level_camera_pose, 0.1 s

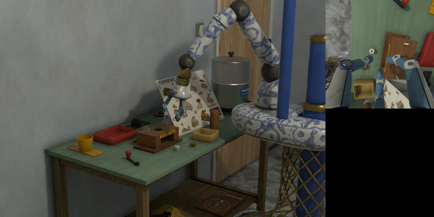R 52 592 2057, -21 97 -8, -54 -5 84, 34, tips 0 -26 146, 22 12 146, -22 12 146. Base. Camera 750, 0 26 97, 100 0 0
R513648764479597492446495584034t500500500i500500500m500500500 B500500500

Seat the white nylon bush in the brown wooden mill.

R515650761482598496438492578036i501501500m499501500
